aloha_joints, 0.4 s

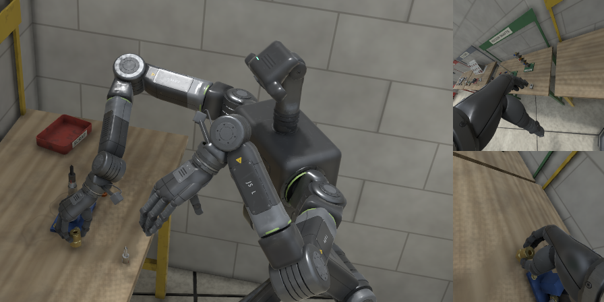R joints 102 46 -122 110 -134 51 -98, 510 -188 56, 0 0 -100, 100 8 0, 22, tips 15 28 124, 23 65 125, 6 66 125, -10 44 56, -22 42 51. L joints 111 49 -52 105 83 -115 51, 419 245 458, 0 0 -100, -100 0 0, 96, tips 15 12 123, 21 -106 124, 4 -106 125, -13 -107 122, -28 -104 102. Torso joints 277. Base. Camera 852 1203 1381, -40 -71 -58, -90 43 10
[1.939, 0.852, -0.911, 1.831, 1.457, -2.015, 0.886, 1.00, 0.015, 0.012, 0.123, 0.021, -0.106, 0.124, 0.004, -0.106, 0.125, -0.013, -0.107, 0.122, -0.028, -0.104, 0.102, 1.786, 0.797, -2.124, 1.924, -2.337, 0.894, -1.712, 0.23, 0.015, 0.028, 0.124, 0.023, 0.065, 0.125, 0.006, 0.066, 0.125, -0.010, 0.044, 0.056, -0.022, 0.042, 0.051, 0.277, 0.000, 0.000, 0.000]

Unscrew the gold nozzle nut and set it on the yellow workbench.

[1.935, 0.854, -0.912, 1.834, 1.456, -2.011, 0.887, 1.00, 0.015, 0.012, 0.123, 0.021, -0.106, 0.124, 0.004, -0.106, 0.125, -0.013, -0.107, 0.122, -0.028, -0.104, 0.102, 1.725, 0.785, -2.126, 1.898, -2.407, 0.876, -1.672, 0.08, 0.016, 0.042, 0.120, 0.023, 0.059, 0.124, 0.006, 0.059, 0.123, -0.010, 0.043, 0.056, -0.022, 0.042, 0.051, 0.278, 0.000, 0.000, 0.000]
